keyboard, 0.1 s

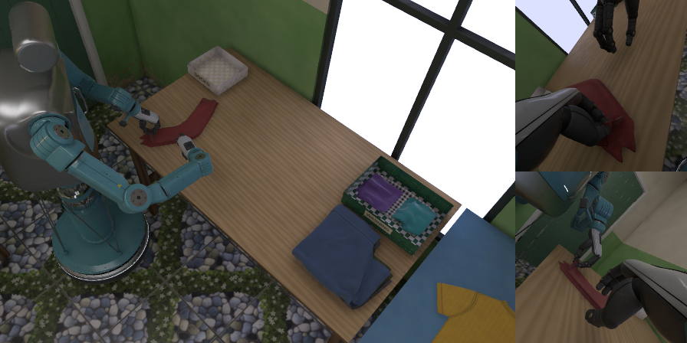R -256 1462 1133, -21 88 43, -40 -48 78, 40, tips 15 19 124, 21 74 125, 4 74 125. L -409 1494 1246, -12 99 -4, -96 -13 -27, 0, tips 16 -42 122, 20 -56 124, 4 -54 124. Base. Camera 1538, 2 82 58, 100 -3 0

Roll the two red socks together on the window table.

L> d1 r1
